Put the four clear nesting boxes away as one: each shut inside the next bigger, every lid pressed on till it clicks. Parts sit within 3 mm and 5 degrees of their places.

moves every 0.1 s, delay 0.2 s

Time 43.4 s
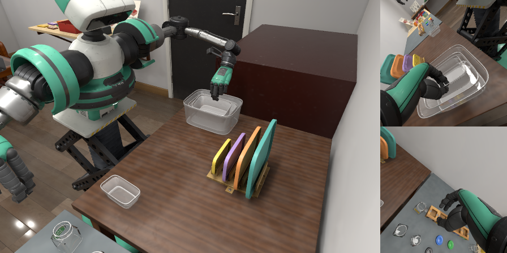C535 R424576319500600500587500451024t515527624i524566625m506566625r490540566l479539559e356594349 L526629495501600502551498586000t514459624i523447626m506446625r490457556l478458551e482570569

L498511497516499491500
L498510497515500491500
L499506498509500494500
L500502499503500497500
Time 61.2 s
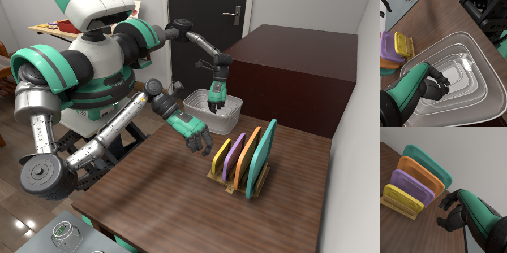C535 R507617395520597488585476452025t515527624i524567625m506567625r490540566l479539559e422603354 L523640490510595529531469590000t516462624i525450626m506447624r490457556l478458551e486572566

R525506520500500498500e522502518
R514503511
hold
R500500500
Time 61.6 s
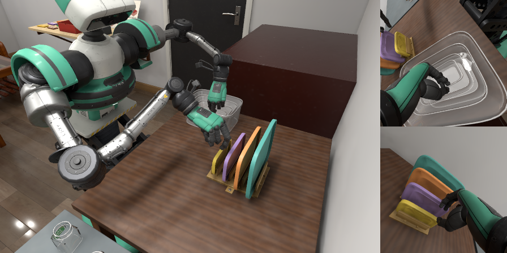C535 R520620405522597487584474452025t515527624i524567625m506567625r490540566l479539559e432603361 L523640490510595529531469590000t516462624i525450626m507447624r490457556l478458551e486572566

hold
R500502500
R501512504500499500500 L500500500500502500500
R501522508501498501500 L500500500500504500500
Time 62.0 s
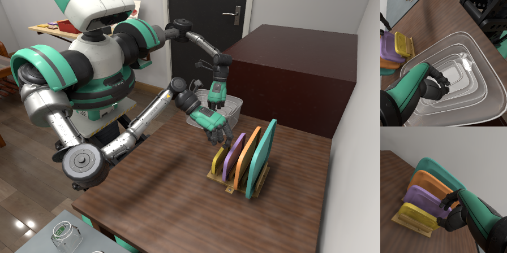C535 R520620405523597487584474452025t515527624i524567625m506567625r490540566l479539559e432604362 L523640490510595529531469590000t516462624i525450626m507447624r490457556l478458551e486572566

R501524508 L500500500501505500500
R501520505 L500500501501505500500
R500516502
R499513500
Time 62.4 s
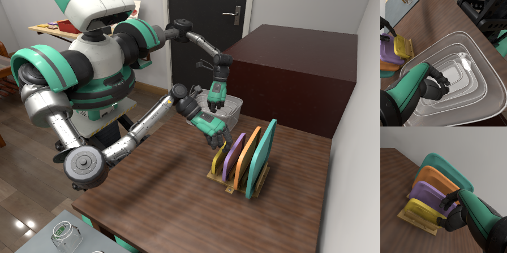C535 R521629408522597489585475454025t515527624i524567625m506567625r490540566l479539559e431607363 L523640490511595529536469588000t516462624i525450626m507447624r490457556l478458551e486573566

R499508500
R500503500
hold
hold
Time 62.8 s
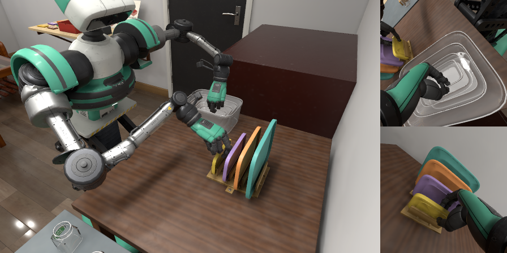C535 R520633408522597489585475454025t515527624i524567625m506567625r490540566l479539559e430609364 L523639491512595528538469587000t516462624i525450626m507447625r490457556l478458551e486573566

Rt500502500i500498500m500498500 L500501500t503481493i497508497m499504499
Rt500504500i500495500m500496500 Lt501493498i499503499m500501499
Rm500496500 Lt500501500i500499500m500499500
Rt500503500i500495500m500496500 Lt500501500i500499500
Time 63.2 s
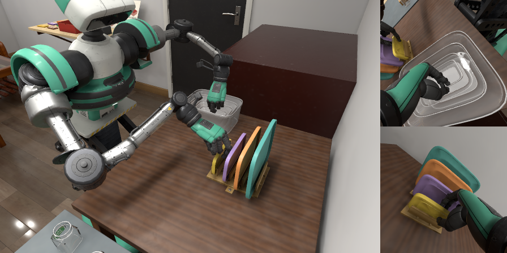C535 R521633408522597489585475454021t515529624i524565625m506565625r490540566l479539559e430609364 L523640491512595528538469587000t516463625i525449626m507447625r490457556l478458551e486573566

Rt500503500i500495500m500496500 Lt500501500i500498500m500498500
Rt500503500i500495500m500496500 L500499500t500502500i500497500m500497500
Rt500503500i500495500m500495500 Lt500505499i500492500m500494500r500501501l500501501
Rt500503500i500495500m500495500 Li499491499r500501502l501502505
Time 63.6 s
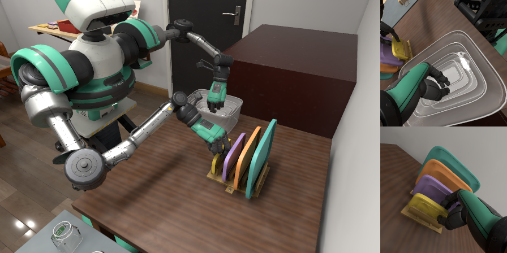C535 R521633408522597489585475454011t515533624i524558625m506560625r490540566l479539559e430609364 L524640491512595529538469587004t515465625i525447626m507445624r490457556l478458551e487573566

Rt500503500i500495500m500495500 Lt500502500i499494500r500502506l500501503
Rt500501500i500500499m500495500 Lt500499500m500498501r500501504l501502505
Rt500499500i499500499m500495500 Lr500503504l500500503
Rt500507498i498494498m500498498r500500499l500500499 Lr500502504
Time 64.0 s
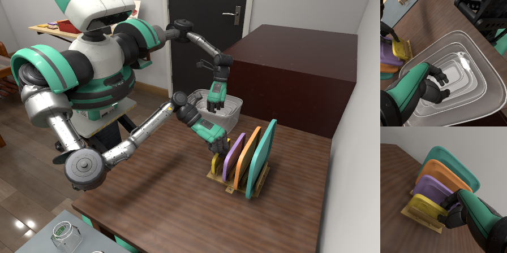C535 R521633408522597489585475454005t515534624i524556626m506554625r490540566l479539559e430609364 L524640491512595529538469587014t515468624i524439626m507440625r490459561l478460555e487573566

Rt501515495i498490497m500496496r500500497l500500498 Ll500500502
Rt502521492i498487496m499494495l500500497
Rr500500497 Lr500499501
Rm500495498r500500497l501500498 Lr500499501l501500501
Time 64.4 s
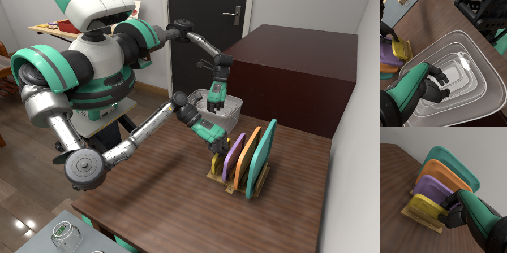C535 R521634408522597489585475454001t515537624i524554625m506551623r490540564l479539557e430609364 L524640491512595529538469587013t515467624i524439626m507439625r490461564l478460558e487573566

Rm500495498r500500497l501501498 L499500499r500499501
Ri496488495r500500497l501501498 Ll500501501
Rr500500497l500500498 L499499499r500500501
Rl500500498 L500494500
L499488500499500500500
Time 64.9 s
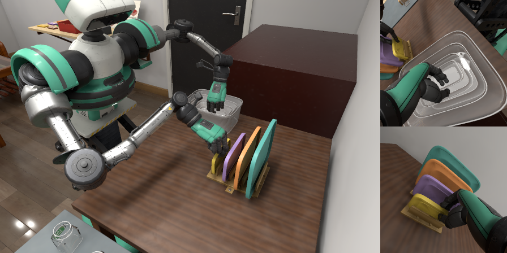C535 R521634408522597489585475453000t515537624i524554626m506551623r490540560l479540554e430609364 L523640490512595529538469587013t515467624i524439626m507439625r490460566l479461559e487573566

Rr500501498l500501498 L498484498493500503500
L498483497487500506500
L499488498490500504500
Rm500496498r499502499l500501499 L500495500
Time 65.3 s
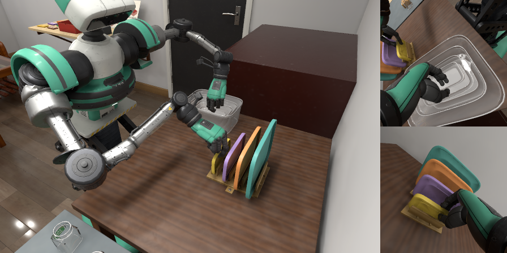C535 R521634408522597489585475454000t515537624i523554625m506550623r491540557l479541552e430609364 L523635489509597522539476589013t515467624i524439626m507439625r490460566l478461560e484571568

L500499500
hold
R499495500501500502500
R498490501502500504500
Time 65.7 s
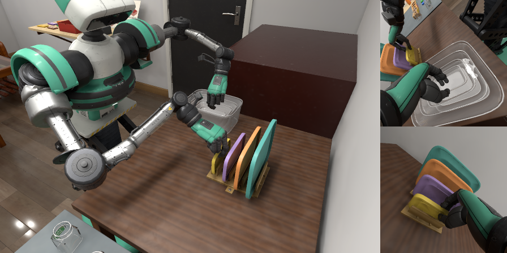C535 R521634408522597489585475454000t515537624i523554625m506551623r490542556l478542551e430609364 L523633489507598516539483590013t515467624i524439626m507439625r490460566l478461560e483570568

R498485502504499506500
R497483502505499507500e508490500
R496480502505500508500
R496479502505500509500
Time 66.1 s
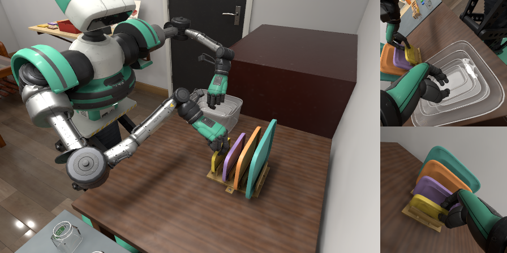C535 R520629409513599494587486453000t515538623i523552625m506551623r490542556l478542551e432606364 L523633489507598516539483590013t515467624i524439626m507439625r490460566l478461560e483570568

R497476501504500507500
R499474500502500504500
R499482501501499502500
R499493501
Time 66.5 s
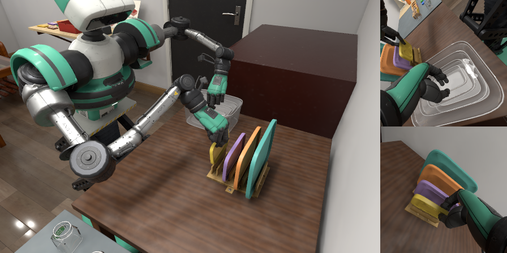C535 R518620409504600499588496452000t515538623i522551624m506551624r490542556l478542551e437602365 L523633489507598516539482590013t515467624i524439626m507439625r490460566l478461560e483570568

hold
hold
R495499503507505502500 L498505498492505504500t500498500i500504500m499503500
R490498508514510504500 L497511496485509507500t500496500i500506500m499505500
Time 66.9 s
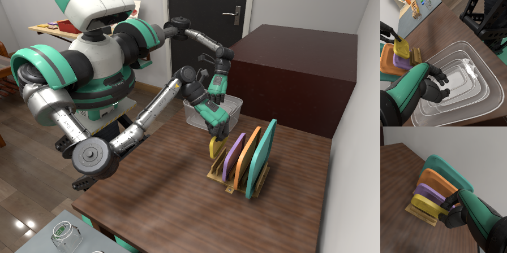C535 R518617410503600500588498453000t515538623i522551624m506551624r490542556l478542551e437601365 L523633489507598516539482590013t515467624i524439626m507439625r490460566l478461560e483570568

R485497512520514506500e499509506 L497513497489507506500i500506500m500506500
R482497513523516507500e496503499 L499512499t500496500i500507499m500505499
R480496513525517508500e493497491 L500509501t500496500m500506499
R479497514525517508500e490494486 L500506502t500496500m500504500
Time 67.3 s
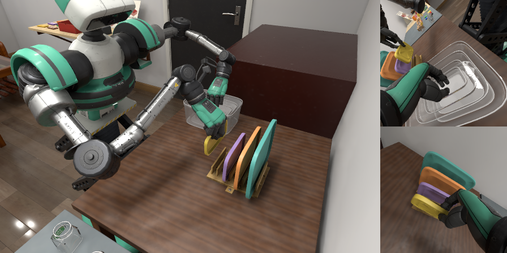C535 R513616414498598522579515441000t515538623i522551624m506551624r490542556l478542551e436604367 L522637487501600502548498588004t515464624i524445626m506445626r490460566l478461560e484571568

R479497515526517508500e487494483 L501502503t500496500
R480498515526517508500e484497483 L502500504t500496500
R482499514526517508500e482507489 L503499504t500495499i499503500m500503499r500500499
R484501514526517508500 L503499503t501488495i498507498m499507497r500500497l501499498
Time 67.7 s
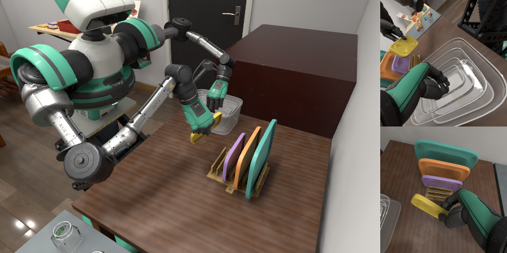C535 R504615422498582557560547435000t515538623i522551624m506551624r490542556l478542551e431603360 L522639488500600502548498588000t515460624i524449625m506449625r490460566l478461560e484571568

R486503513525517508500 L501500502t500495498i499504499m500503499l501499497
R487503511523516507500 Lt500497499i499502499m500501499r500500497
R492501506515510504500 Lm500501499r500500497l500500498
Rt502519493i499492497m500497499r500501500 Lr500499498l500500498
